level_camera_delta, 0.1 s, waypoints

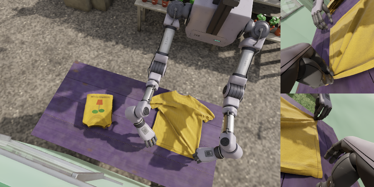R 70 1101 197, 8 97 -22, 68 -22 -70, 56, tips 14 10 124, 24 82 126, 5 81 126, -14 82 122, -35 80 110. L 350 1108 96, -16 97 -16, 99 16 -5, 0, tips 14 -39 126, 21 -50 126, 5 -49 126, -11 -47 121, -28 -49 109. Base. Camera 1138, 1 91 41, 100 -1 0

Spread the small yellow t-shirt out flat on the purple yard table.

R506496506507521500502i500500499m500503500r500500500l500503499 L500500500501500500500t505469486i499515493m500509495r500499500l500500500 B501500500
